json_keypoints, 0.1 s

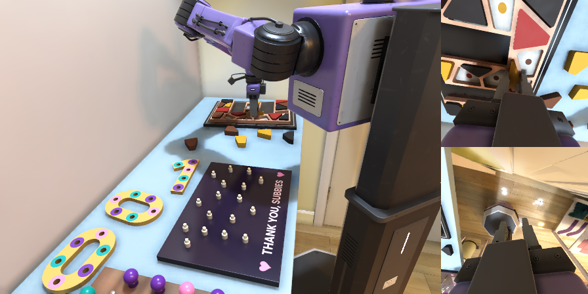R 353 -349 143, 0 0 -100, -21 -98 0, 33. L 479 79 45, 0 0 -100, -83 55 0, 24. Base. Camera -458 569 473, 82 -29 -49, -37 -93 -6
{"right": {"points": [352.3, -349.0, 262.9, 358.3, -323.5, 142.8, 347.2, -375.1, 142.9]}, "left": {"points": [479.0, 79.6, 164.8, 460.6, 91.4, 44.7, 497.5, 67.1, 44.8]}, "base": [0.0, 0.0, 0.000]}

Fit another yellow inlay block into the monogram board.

{"right": {"points": [352.4, -349.1, 262.8, 358.3, -323.6, 142.8, 347.2, -375.2, 142.9]}, "left": {"points": [478.6, 80.0, 161.4, 470.1, 85.4, 41.4, 487.4, 73.9, 41.5]}}
